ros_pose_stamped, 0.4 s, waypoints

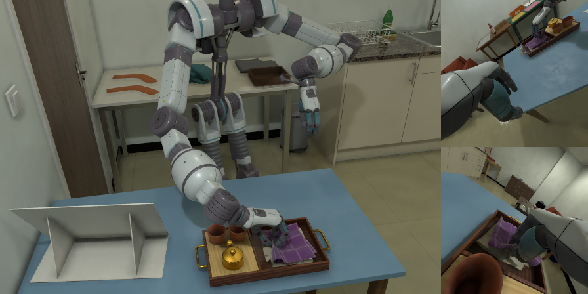R 778 -416 54, 11 22 -97, 47 85 25, 2, tips 21 44 152, 29 65 156, 6 68 154. L 496 49 204, 0 0 -100, -90 43 0, 46, tips 21 -25 153, 30 -91 155, 6 -91 154. Base. Camera 1432 -1080 944, -70 51 -50, 60 80 -4
right_pose: {position: {x: 0.7777, y: -0.4159, z: 0.0540}, orientation: {x: 0.246, y: 0.961, z: 0.123, w: 0.027}}
right_gripper: {position: 0.0024}
right_thumb: {thumb_x: 0.0212, thumb_y: 0.0439, thumb_z: 0.1524}
right_index: {index_x: 0.0295, index_y: 0.0654, index_z: 0.1557}
right_middle: {middle_x: 0.0055, middle_y: 0.0680, middle_z: 0.1538}
left_pose: {position: {x: 0.4961, y: 0.0487, z: 0.2044}, orientation: {x: 0.535, y: -0.845, z: 0.000, w: 0.001}}
left_gripper: {position: 0.0456}
left_thumb: {thumb_x: 0.0213, thumb_y: -0.0248, thumb_z: 0.1531}
left_index: {index_x: 0.0297, index_y: -0.0908, index_z: 0.1547}
left_middle: {middle_x: 0.0057, middle_y: -0.0909, middle_z: 0.1544}
base: {forward: 0.0000, left: 0.0000, turn_left: 0.000}

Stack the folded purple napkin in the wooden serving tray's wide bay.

right_pose: {position: {x: 0.7713, y: -0.4266, z: 0.0552}, orientation: {x: 0.246, y: 0.961, z: 0.123, w: 0.027}}
right_gripper: {position: 0.0254}
right_thumb: {thumb_x: 0.0218, thumb_y: 0.0355, thumb_z: 0.1534}
right_index: {index_x: 0.0295, index_y: 0.0812, index_z: 0.1543}
right_middle: {middle_x: 0.0055, middle_y: 0.0820, middle_z: 0.1548}
left_pose: {position: {x: 0.4962, y: 0.0483, z: 0.2045}, orientation: {x: 0.536, y: -0.844, z: 0.002, w: -0.001}}
left_gripper: {position: 0.0454}
left_thumb: {thumb_x: 0.0212, thumb_y: -0.0247, thumb_z: 0.1536}
left_middle: {middle_x: 0.0057, middle_y: -0.0910, middle_z: 0.1547}
base: {forward: 0.0000, left: 0.0002, turn_left: 0.000}
